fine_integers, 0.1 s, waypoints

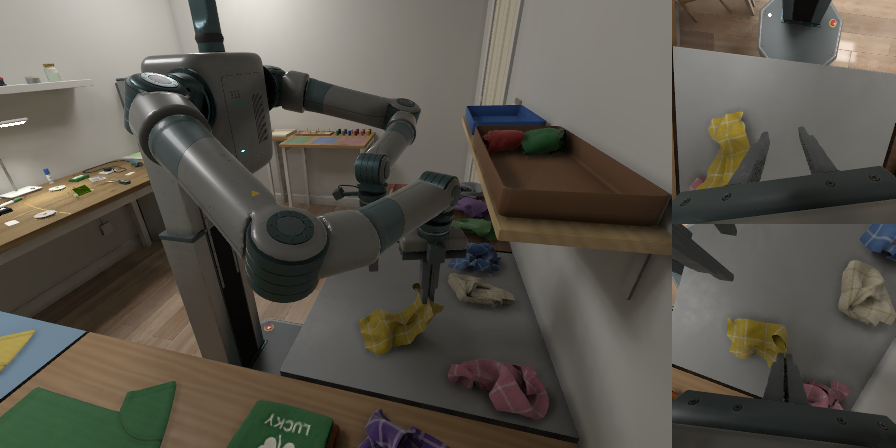R 607 -168 881, 0 0 -100, 97 26 0, 3. L 458 -46 882, 0 0 -100, -26 97 0, 53. Camera 591 -769 1377, -27 85 -46, 96 28 -5
60665,-16766,88086,19086,24917,63,288,45848,-4567,88156,-4135,31105,-54,5339

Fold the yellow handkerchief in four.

60625,-16730,88183,19093,24906,73,588,45964,-4556,88146,-4089,31079,-301,5339
